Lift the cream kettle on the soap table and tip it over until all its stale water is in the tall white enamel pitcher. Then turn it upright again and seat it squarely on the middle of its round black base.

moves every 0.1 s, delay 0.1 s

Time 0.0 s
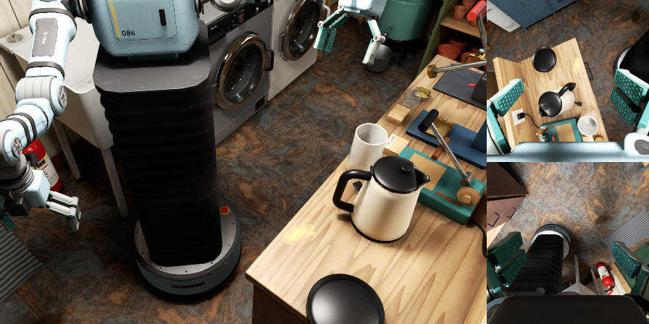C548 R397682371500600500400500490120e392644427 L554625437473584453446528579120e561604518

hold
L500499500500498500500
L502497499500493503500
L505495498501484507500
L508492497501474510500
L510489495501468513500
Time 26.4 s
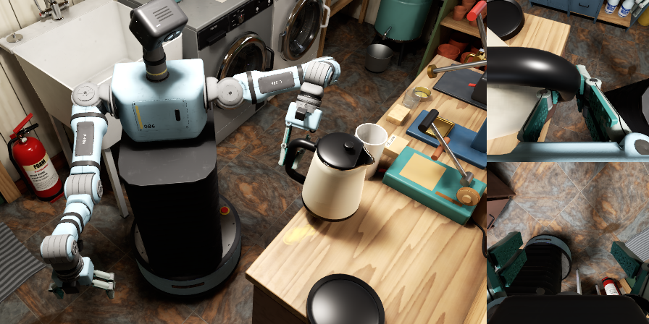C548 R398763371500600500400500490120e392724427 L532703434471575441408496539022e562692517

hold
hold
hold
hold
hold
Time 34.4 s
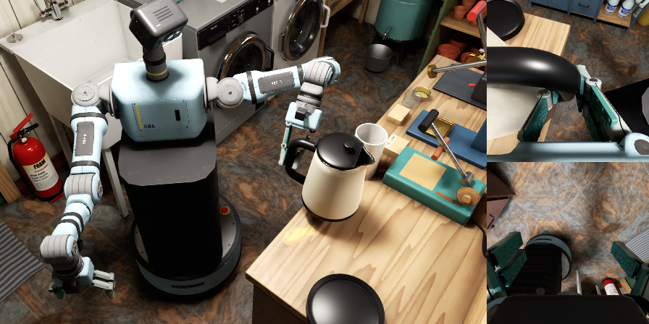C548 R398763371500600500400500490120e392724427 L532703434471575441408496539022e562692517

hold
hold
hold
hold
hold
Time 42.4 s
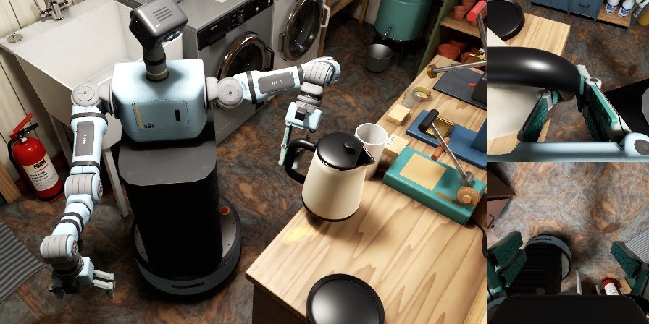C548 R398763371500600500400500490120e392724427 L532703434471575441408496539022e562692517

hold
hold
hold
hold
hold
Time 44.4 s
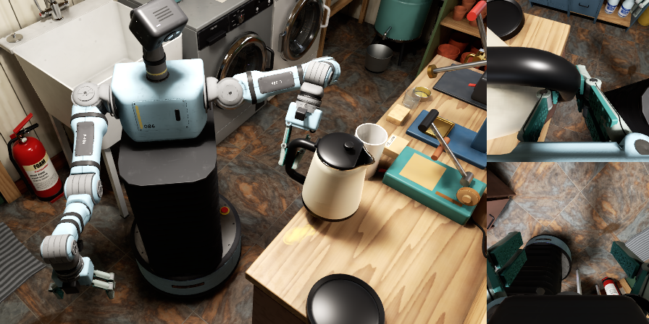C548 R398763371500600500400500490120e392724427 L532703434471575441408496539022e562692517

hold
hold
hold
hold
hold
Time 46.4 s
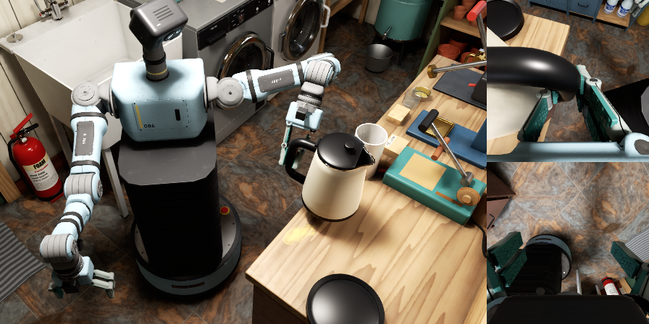C548 R398761371500600500400500490120e392722427 L532701434470575441408495540022e561686519

R499479501e500481500 L499476502e494466509
R499484501e500484500 L500481501e498476504
R499487501e500486501 L500483501e500483502
R500486500e500485500 L500483501498500496500e499481502
R500486501e500485501 L500483501498500495500e500483501
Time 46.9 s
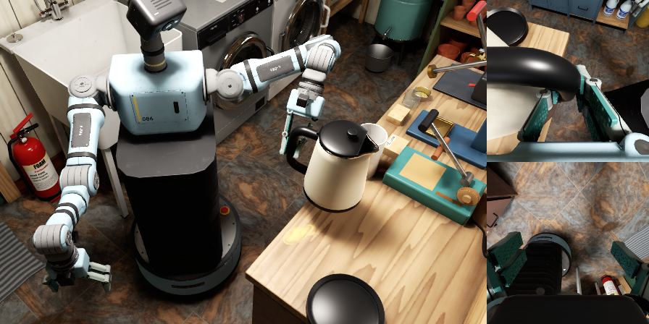C548 R397752371500600500400500490120e392714427 L532692434471575441408496540022e560676521

R499483501e500483501 L499481502498500495500e500481501
R498481501e500481500 L498478502e499477502
R499479501e500479500 L499477502e499476502
R499481501e500481500 L500478501498500496500e499478501
R499481500e500480500 L500478501e500480501
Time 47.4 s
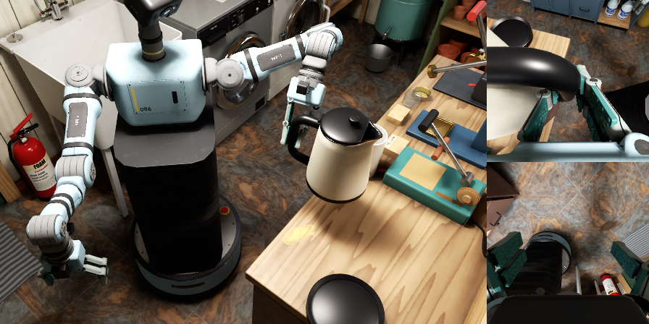C548 R398742371500600500400500490120e392705427 L532682434473576441408498540022e560665521

R499481501e500480500 L499478502e500480500
R499480501e500480500 L499477502e500479501
R499478501e500479500 L499476501e499476501
R499481501e500480500 L499479501e502483498
R499487501e500485501 L499485502e505496494
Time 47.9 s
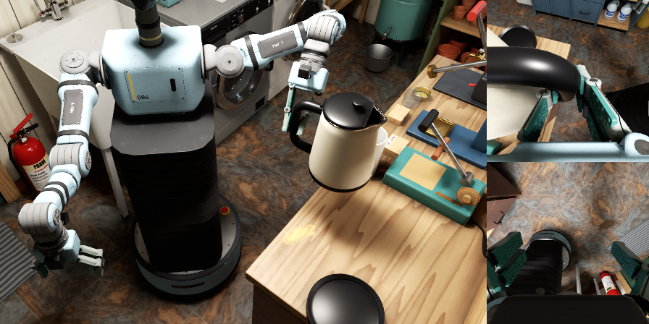C548 R398731371500600500400500490120e392693427 L532671434474576440408499540022e560655521

L500491502e504504493
Le501502498
hold
hold
hold
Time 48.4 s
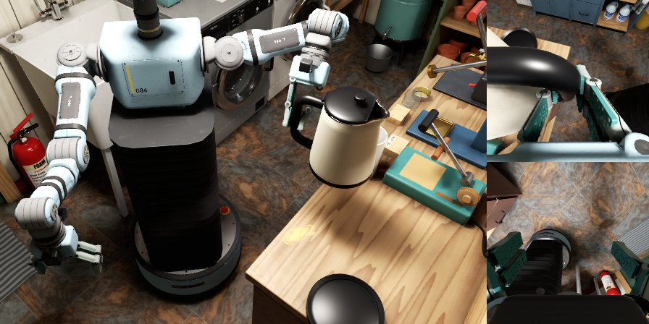C548 R398729371500600500400500490120e392690428 L532668434473576440408499540022e562655518

R499498501
hold
hold
hold
hold
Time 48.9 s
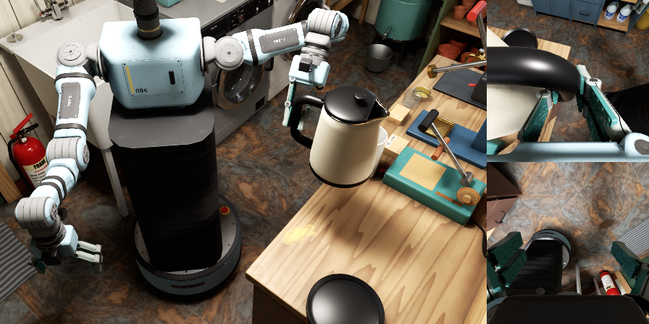C548 R398728371500600500400500490120e392689428 L532668434474576440408499540022e562655518

hold
hold
hold
L499500500
L499504498
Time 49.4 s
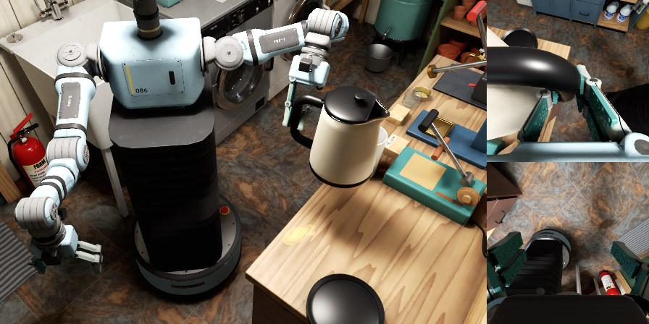C548 R398728371500600500400500490120e392689428 L532668434474576440408499540022e562655518

L500510494
L501515490e505530478
L501518486e502522483
L500520486e501511490
L500520486e500508495
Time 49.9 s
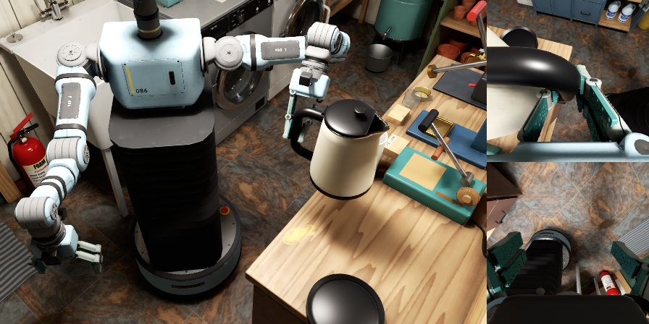C548 R398728371500600500400500490120e392690427 L533675429473576440408499540022e564667510

L500520488e500502498
L501520489e500498502
L501521489e499516490
L500520483e493548468
L499518476498499498500
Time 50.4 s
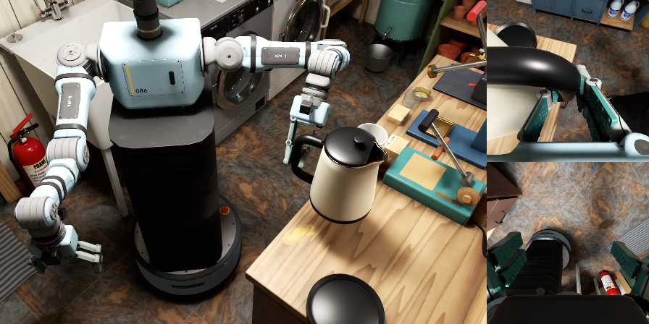C548 R398728371500600500400500490120e392690427 L533690420474576440408500540022e563680502

L497516467498498499500
L495514462
L494511459498498499500
L494508456
L494506455497497499500
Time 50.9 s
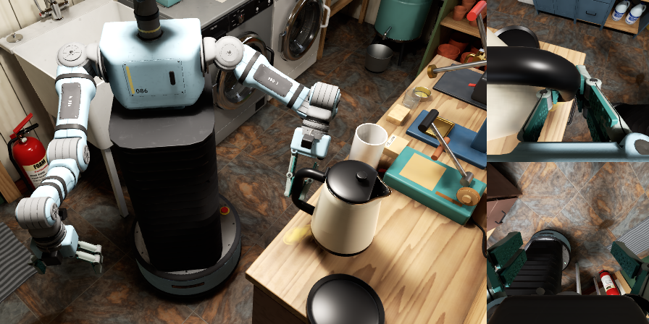C548 R398728370500600500400500490120e392690428 L533699400473575440407497538022e547701473

L495504455
L496503455497497498500
L496501455497497498500
L497499458
L497498461496497497500
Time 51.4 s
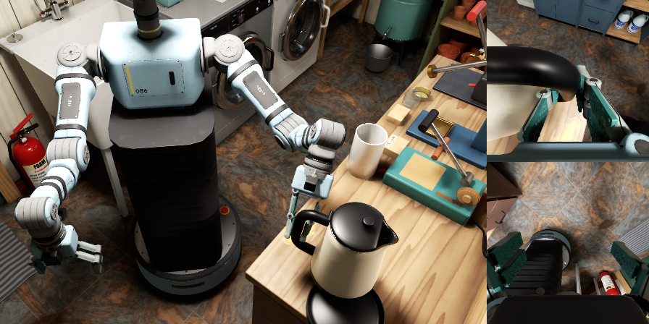C548 R398728370500600500400500490120e392690428 L531703377472574439407495536022e534700456

L498497468
L499496474497498496500
L500495484
L500495491
hold
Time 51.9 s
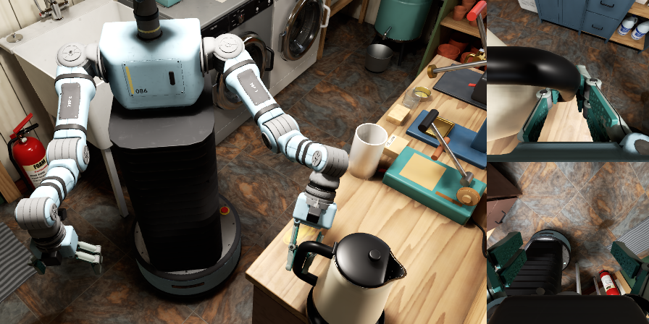C548 R398728370500600500400500490120e392690427 L531705360474574438406495534022e525689446

L499495500
hold
hold
hold
hold
